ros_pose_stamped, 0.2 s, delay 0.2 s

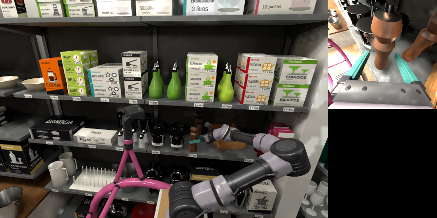R 270 459 87, -69 48 -54, 58 82 0, 76. Camera 213 -615 741, -13 92 -38, 99 14 0
pose: {position: {x: 0.2699, y: 0.4589, z: 0.0875}, orientation: {x: -0.266, y: -0.838, z: -0.143, w: 0.455}}
gripper: {position: 0.0760}

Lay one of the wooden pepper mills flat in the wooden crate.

pose: {position: {x: 0.2568, y: 0.4677, z: 0.0820}, orientation: {x: -0.266, y: -0.837, z: -0.143, w: 0.456}}
gripper: {position: 0.0378}
